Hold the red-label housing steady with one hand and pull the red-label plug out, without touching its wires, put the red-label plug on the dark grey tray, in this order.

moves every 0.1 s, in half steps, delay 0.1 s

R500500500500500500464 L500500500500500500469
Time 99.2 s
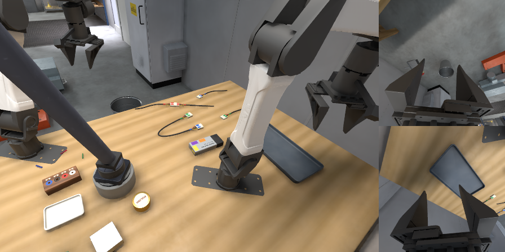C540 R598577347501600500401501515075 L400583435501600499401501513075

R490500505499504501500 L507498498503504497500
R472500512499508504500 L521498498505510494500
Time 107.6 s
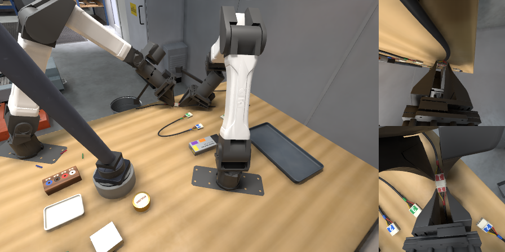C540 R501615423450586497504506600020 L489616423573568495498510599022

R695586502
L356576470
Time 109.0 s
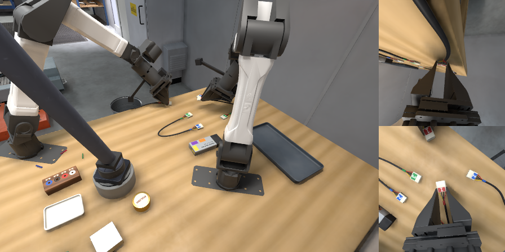C540 R525601416461592510527501596020 L484615424571571495494514599022

R598490375495532509500 L532522478503512494500
R600498375496532504500 L529526478503512494500
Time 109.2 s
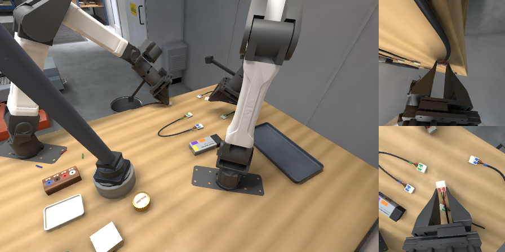C540 R535600407461591513538504592020 L486614423571570494496513599022

R602500376499530501500 L525530479
R602498376499530501500 L519528482501510496500
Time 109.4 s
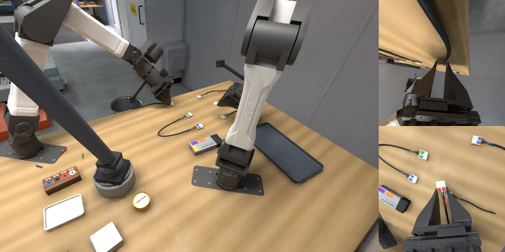C540 R542600399462591516547504588020 L488615422572569494497512599022

R600500378500528503500 L514528485
R596508379497526506500
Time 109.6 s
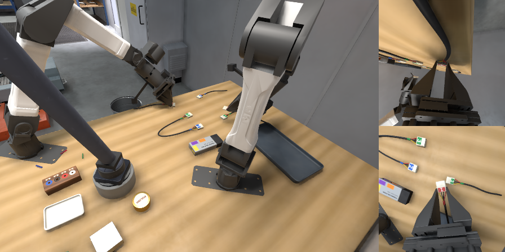C540 R549600394463591519554504584020 L488615422572569494498511599022

R589518384497522509500
R577528397497518506500 L504526484
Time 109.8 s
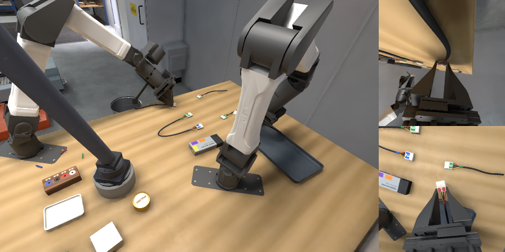C540 R557600387464591523562505579020 L489615422573568494499511599022

R564538414499512504500
R544542432499506504500
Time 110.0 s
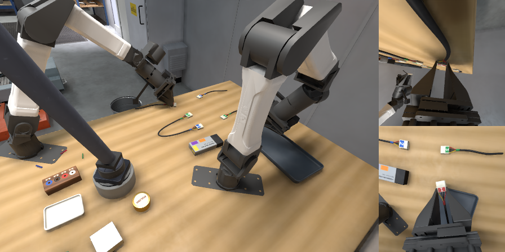C540 R564601381466590526567504574020 L489615422573568494499510599022

R528540450497502503500
R519534465500498500500
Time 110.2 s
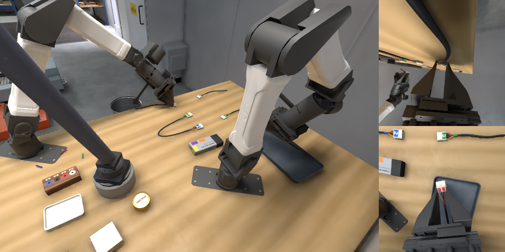C540 R567604375465590526570506571020 L489615422573568494499510599022

R513528477
L500526486496504502500
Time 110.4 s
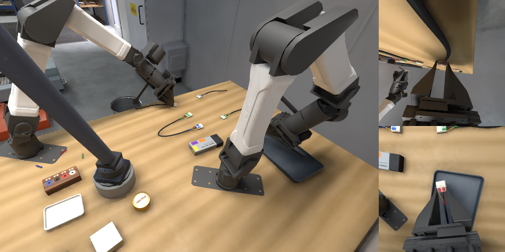C540 R569605374465590527570506571020 L489615422573568494499510599022

R505518488499498499500
hold
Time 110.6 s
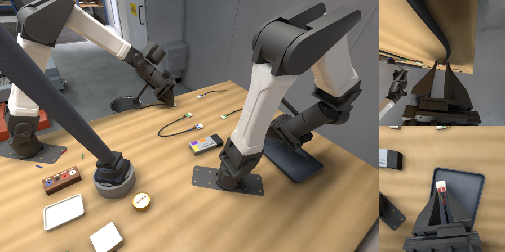C540 R569606373465590527570505572020 L489615422573568494499510599022

hold
R497518494499496501500 L503520491497504500518
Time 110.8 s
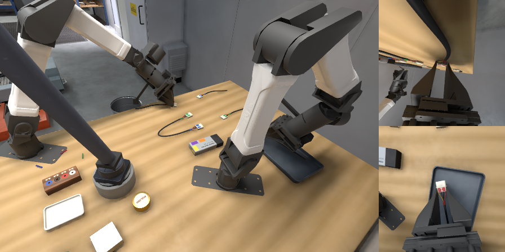C540 R569606373466590527570505572020 L489615422573568494499510599022

R497524497499494501500 L504514496497502500500
R499530499 L507510501500502500500
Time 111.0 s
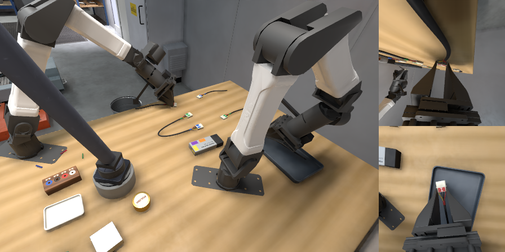C540 R570606373466590527570505572020 L489615422573568493499510599039

R500536500499492501500 L507500507501500499500
R501536501 L507474510
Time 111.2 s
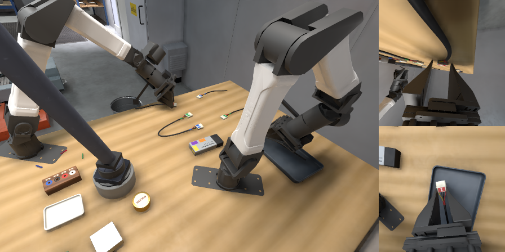C540 R569607373465590526569506572020 L490615422573568493499511599040

R503534500 L505444510504500498500
R501532501 L495412512506500500500
